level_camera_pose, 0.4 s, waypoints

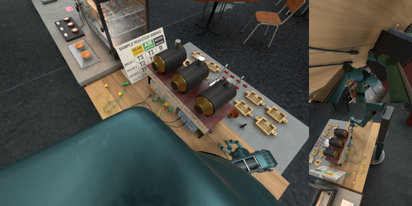R 423 797 158, -20 75 63, -22 -67 71, 42, tips 0 29 107, 26 15 152, -25 14 153. Base. Head 61 60. Camera 852, 0 87 50, 100 0 0
R606699289480575563478433571042t500500500i500500500m500500500 B500500500 E500500

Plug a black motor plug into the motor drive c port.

R607711289478575563476433570041i499500500
